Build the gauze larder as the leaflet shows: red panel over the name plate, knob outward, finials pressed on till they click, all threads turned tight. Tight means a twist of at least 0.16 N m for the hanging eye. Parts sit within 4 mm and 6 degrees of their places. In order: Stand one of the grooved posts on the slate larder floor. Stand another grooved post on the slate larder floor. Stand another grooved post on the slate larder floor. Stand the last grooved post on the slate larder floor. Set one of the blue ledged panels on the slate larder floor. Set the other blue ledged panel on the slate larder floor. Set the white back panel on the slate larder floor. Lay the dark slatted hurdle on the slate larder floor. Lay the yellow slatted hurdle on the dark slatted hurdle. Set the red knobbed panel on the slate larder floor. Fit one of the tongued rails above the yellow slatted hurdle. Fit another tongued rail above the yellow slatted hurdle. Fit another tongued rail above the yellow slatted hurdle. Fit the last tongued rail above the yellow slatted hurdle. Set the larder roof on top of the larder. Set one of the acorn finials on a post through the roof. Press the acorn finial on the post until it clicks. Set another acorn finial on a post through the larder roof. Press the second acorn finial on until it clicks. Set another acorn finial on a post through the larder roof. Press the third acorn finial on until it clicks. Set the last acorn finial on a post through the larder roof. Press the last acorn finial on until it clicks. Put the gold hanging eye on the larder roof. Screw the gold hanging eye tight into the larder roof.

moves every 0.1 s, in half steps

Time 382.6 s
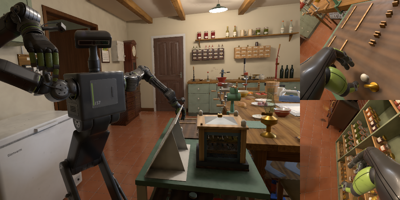C510 R425514403500600500571500430022t515521624i515572625m506543574r490540566l479539560e339494438 L554610619500600500429499429037t515479624i524427626m506427626r490460566l479461559e486521640

L500544500
L499516497
hold
hold
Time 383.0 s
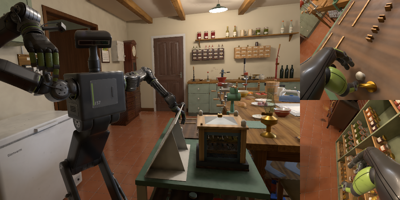C510 R425514403500600500571500430022t515521624i515572625m506543574r490540566l479539560e339494438 L554619619500600500430500429036t515478624i524427626m506427626r490460566l479461559e489523639

L501498498
Lt500500501
hold
L504500497
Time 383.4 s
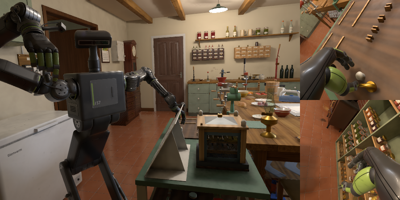C510 R425514403500600500571500430022t515521624i515572625m506543574r490540566l479539560e339494438 L554619619500600500430500429036t514478625i524427626m506427626r490460566l479461559e489523639

hold
L502500496t501501500
hold
hold
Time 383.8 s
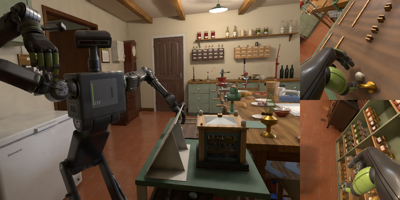C510 R425514403500600500571500430022t515521624i515572625m506543574r490540566l479539560e339494438 L554619619500600500430500429036t514478625i524427626m506427626r490460566l479461559e490523639

Lt501501500
L501502498
L501520498501500498500t502502500
L502538496
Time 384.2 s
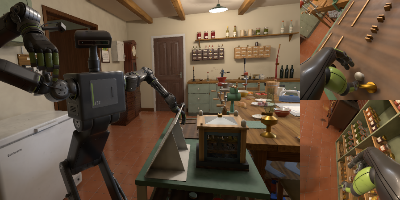C510 R424514403500600500571500430022t515521624i515572625m506543574r490540566l479539560e339494438 L554621619500600500430500429036t515479625i524427626m506427626r490460566l479461559e491524639

L502546496501500498500
L503540499
L501522498t499500500
L499506497t499499500
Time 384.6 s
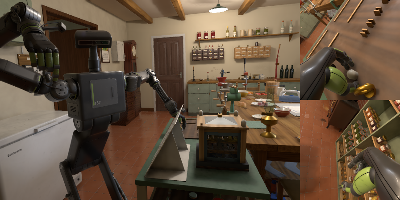C510 R425514403500600500571500430022t515521624i515572625m506543574r490540566l479539560e339494438 L555629618501600500430501429038t516480625i524427626m506427626r490460566l479461559e496527637

hold
hold
hold
hold
Lt500488500i500513500m500513500
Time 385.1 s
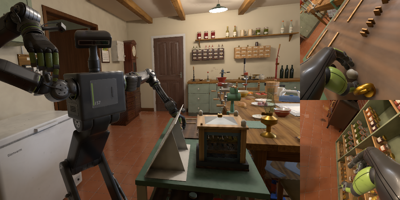C510 R425514403500600500571500430022t515521624i515572625m506543574r490540566l479539560e339494438 L555629618501600500430501429037t515479625i524427626m506427626r490460566l479461559e496527637

Lt500496499i500503499m500502499r500500499
Lt500491498i499506498m500504498r500500498l500499499
Lt500496500i500505500m500505500r501500500l500499500
Lt500498501i500503501m500504501r500500501
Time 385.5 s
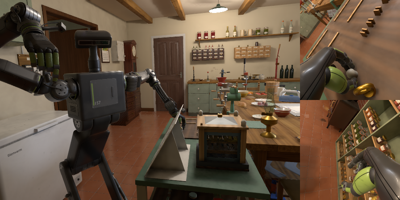C510 R425514403500600500571500430022t515521624i515572625m506543574r490540566l479539560e339494438 L555629618501600500430501429020t515470624i523435625m506434625r490460565l479461559e496527637

Lt500499501i500503501m500504501r500500501l500500501
Li500502499m500500499
Lt500495498i500504498m500503498r500500498l500500499
Lt501490497i499505498m500504498r500500497l501500497
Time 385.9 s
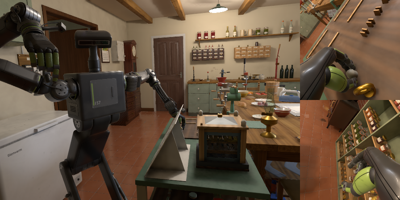C510 R425514403500600500571500430022t515521624i515572625m506543574r490540566l479539560e339494438 L555629618501600500430501429017t515470625i524438625m506437625r490460566l478461559e496527637

Lt501489497m500505499
Li499505499m500505499r500500497l501499497
Lr500500497
Ll500500498
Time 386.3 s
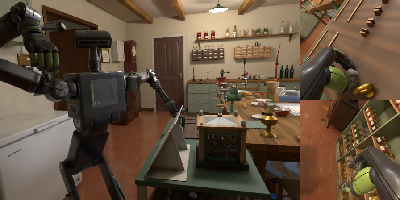C510 R425514403500600500571500430022t515521624i515572625m506543574r490540566l479539560e339494438 L555629618501600500430501429015t515468624i524439625m506438625r490460562l479460556e496527637

Lr500500497l500500498
hold
Lr500499497l500499498
Le512484495
Lr500499498l500499498e525478486
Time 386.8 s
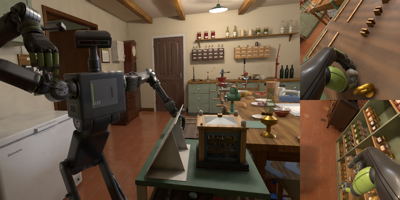C510 R425514403500600500571500430022t515521624i515572625m506543574r490540566l479539560e339494438 L554629618501600500430501429015t515468624i524439625m506438625r490459558l478459553e497526636

L503498499e525474486
Lr500499498l500499498e523476487
Le524478485
Le525480484
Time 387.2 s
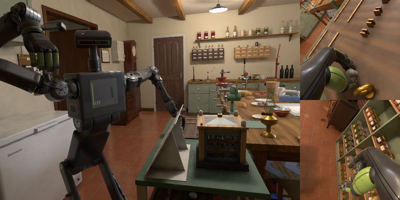C510 R425514403500600500571500430022t515521624i515572625m506543574r490540566l479539560e339494438 L555629618501600500430501429015t515468624i524439625m506438625r490458556l478458551e502521633

L500492500e516480488
L499470497e495474497
L499446497e471466507
L498424499
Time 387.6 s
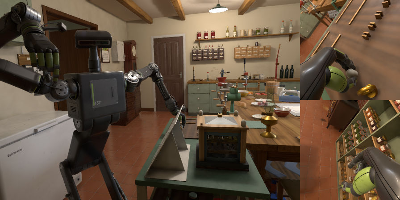C510 R425514403500600500571500430022t515521624i515572625m506543574r490540566l479539560e339494438 L555623618501600500430501429015t515468624i524439625m506438625r490458556l478458551e502515632

L500406500
L500386500
L499372497
L499364497
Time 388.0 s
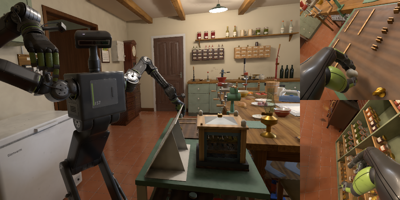C510 R425514403500600500571500430022t515521624i515572625m506543574r490540566l479539560e339494438 L555600619501600500430501429015t515468624i524439625m506438625r490458556l478458551e488502633

L500368491
L502372474500504500500
L504384450500506500500
L504410416499508502500
